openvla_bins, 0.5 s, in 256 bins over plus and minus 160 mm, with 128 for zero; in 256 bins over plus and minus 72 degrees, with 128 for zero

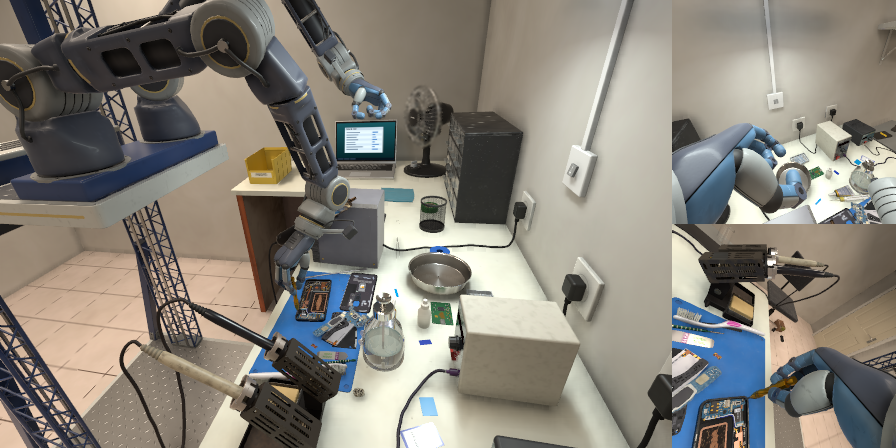R -86 133 689, 2 91 42, -76 29 -59, 0, tips 13 35 103, 20 50 105, 4 45 102, -9 32 49. L 79 -245 757, -10 95 -30, -98 -4 21, 13, tips 15 -21 90, 14 -58 91, 5 -37 62, -9 -34 55. Camera 516, -6 -89 -45

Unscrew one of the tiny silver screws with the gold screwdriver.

126 128 128 122 45 87 0 128 128 128 128 128 128 128 128 128 128 128 128 128 128 128 128 128 128 44 128 128 128 128 128 128 128 128 128 128 128 128
